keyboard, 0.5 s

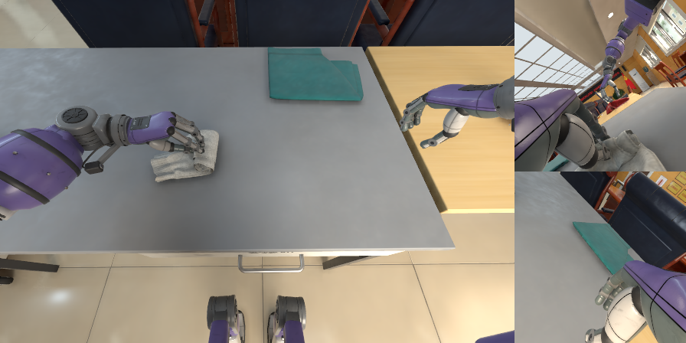R 342 339 288, 1 100 0, -41 1 91, 37, tips 15 21 124, 21 72 125, 4 73 125, -12 72 121. L -141 386 284, 69 72 5, -72 69 -5, 1, tips 15 -36 124, 22 -53 126, 4 -52 127, -13 -47 122. Base. Head 0 60. Camera 1192, 0 87 50, 100 0 0

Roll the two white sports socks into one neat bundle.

L> a16 f2 s3 q3 x1
